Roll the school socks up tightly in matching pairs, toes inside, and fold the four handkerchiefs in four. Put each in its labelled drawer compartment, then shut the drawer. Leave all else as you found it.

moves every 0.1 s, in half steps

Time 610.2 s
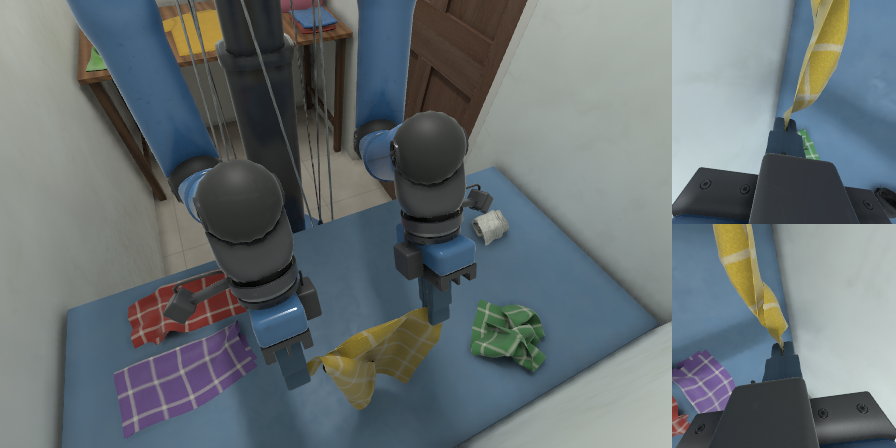C553 R491607272519587455535451420002e443604351 L536607291519588456465548581002e524604381

hold
hold
hold
R500500500499500502500
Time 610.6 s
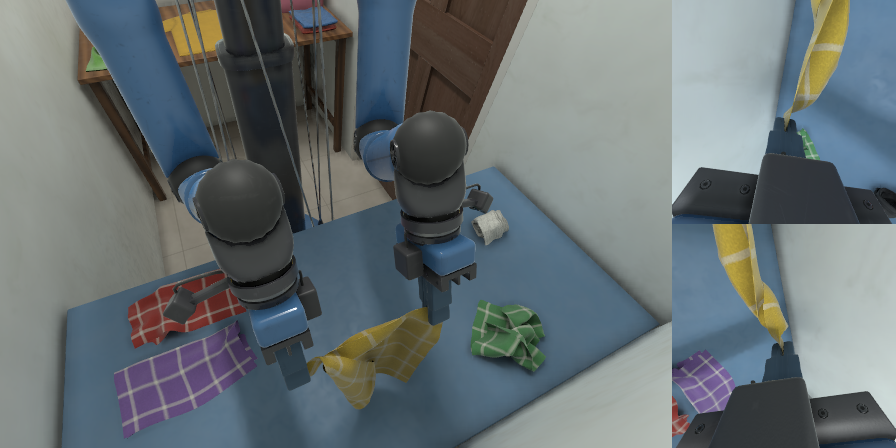C553 R491607272519587455535451420002e443604351 L536607291519588456465548581002e524604381

R498500499498500506500 L502500501
R496498499497500509500 L503500503
R496498499496500511500 L503500503
R496500499495500513500 L504500501
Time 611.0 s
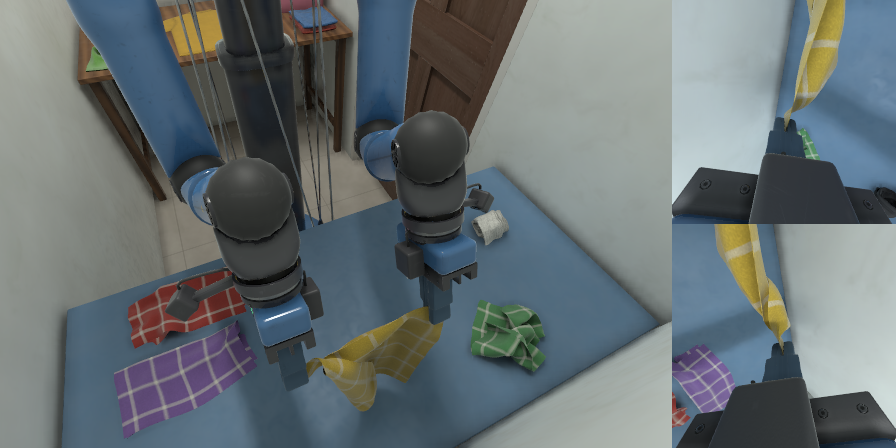C553 R490607271515587453537451421002e444603351 L537607291519588456465548581002e524604381

R494500498495500513500 L506500502
R494498498493500513500 L506500502498500499500
R496498499493500513500 L505498504
R496500499496500511500 L505498504
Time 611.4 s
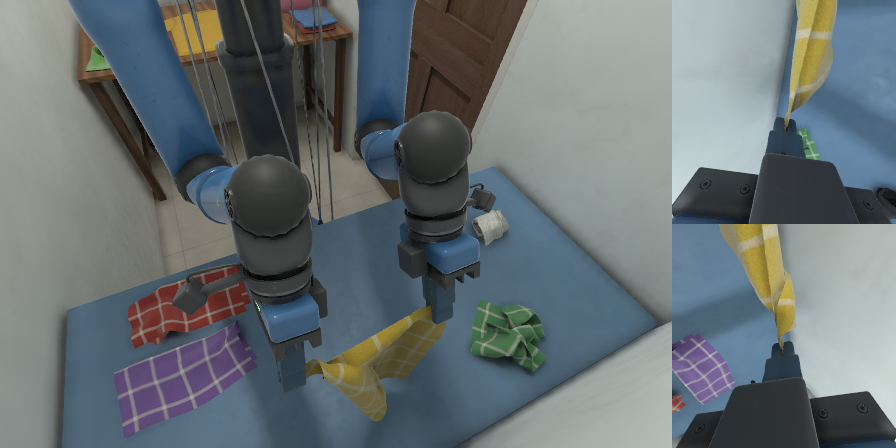C553 R489607271505586449542452423002e446603352 L538607292519587455465549580002e524605382

R494498498497500509500
R496500499497500509500 L504500501
R496500499
hold
